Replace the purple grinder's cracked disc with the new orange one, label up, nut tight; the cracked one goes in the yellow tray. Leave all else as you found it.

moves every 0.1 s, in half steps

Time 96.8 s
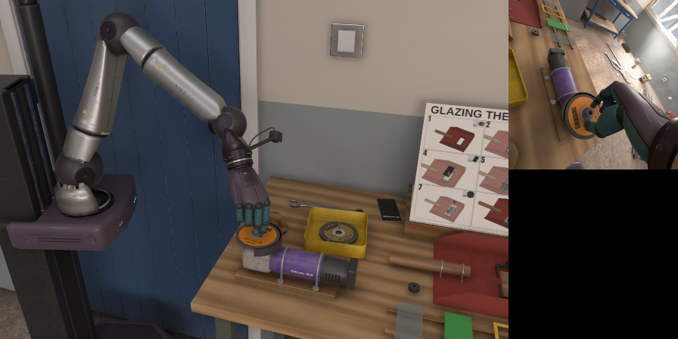C528 R502656469499600501540502408016t515525624i515568625m506544574r490540566l479540559e420561531

R497496499498404496500
R497494499500418496500
R497494499500426496500
R496494497499428498500
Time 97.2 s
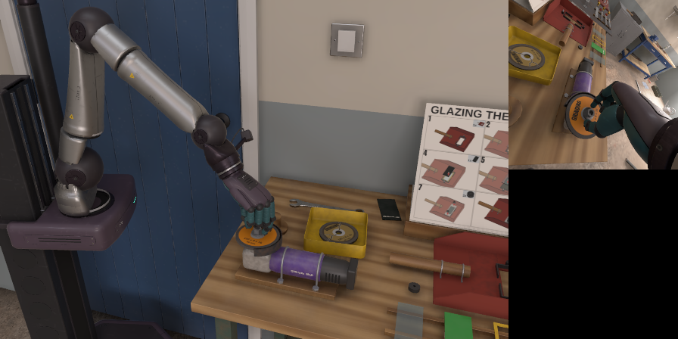C528 R502656469499600501585501448016t515525624i515568625m506544574r490540566l479540559e411556515

R498496496499426498500
R499496498499424498500
R500496500501424497500
R500496500502412499500
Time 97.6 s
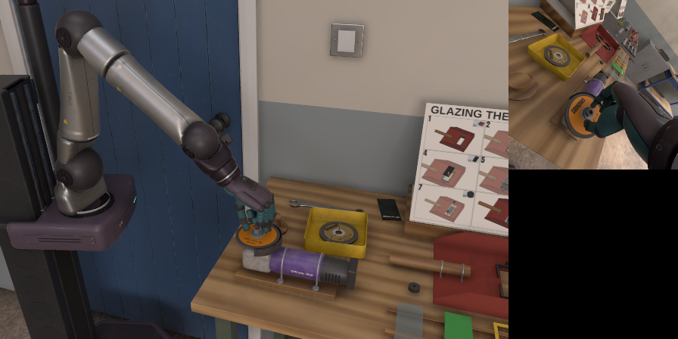C528 R502656469499600499599501487016t515525624i515568625m506544574r490540566l479540559e409556505

R500496500502396499500
R500498500502378499500
R499498498504366498500
R499498498504358498500
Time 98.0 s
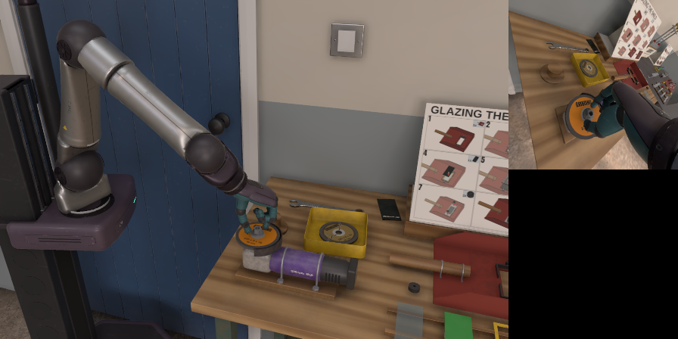C528 R502655469499600499587501549016t515525624i515568625m506544574r490540566l479540559e414560492

R497500499503354501500e582560415
R497500499503354501500
R496502500501354502500
R496500500501354502500t500503500i500498500
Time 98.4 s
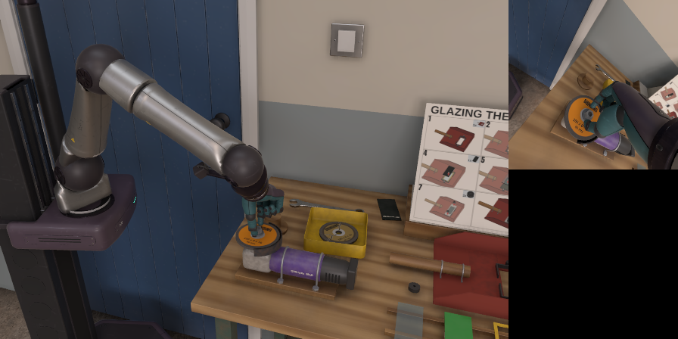C528 R502655469501600499523501597016t515525624i515568625m506544574r490540566l479540559e427570479

R495500498499354503500t501507499i501493499m500500499r500501498l500500499
R497500499500364504500t500505500i500495500m500500501r500501500l500499500
R497502499500382504500t500504500i500496500m500500501r500500501
R498502501500410504500t500498500i500497500
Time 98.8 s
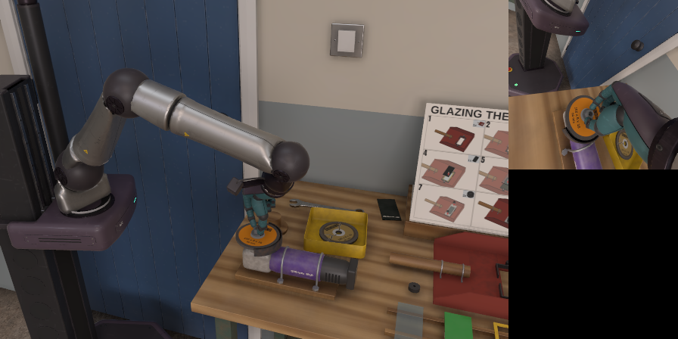C528 R502656469501600500447500585008t515531624i515563625m507544574r490541566l478539559e440580476

R498502501499446503500i500496500
R498502501i500496500
Rt500501500i500501500
R497502499498512501500t500505499i500497499m500500499r500500499l501501500
